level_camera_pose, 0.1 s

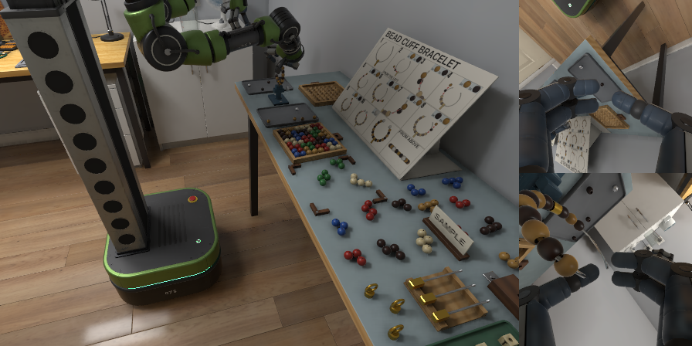R 68 366 1090, -28 53 80, -86 -52 4, 12, tips 0 -15 129, 12 14 131, -12 13 131. L -73 346 1361, 13 87 -48, 52 35 77, 13, tips 0 15 130, 12 -15 131, -12 -14 131. Base. Camera 1308, 0 63 77, 100 0 0
R517592522472553580414448504012t500500500i500500500m500500500 L482587590513587452552535577013t500500500i500500500m500500500 B500500500

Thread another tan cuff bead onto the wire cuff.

R517590520472553580414448504012t500501500 L482587590513587452552535577012
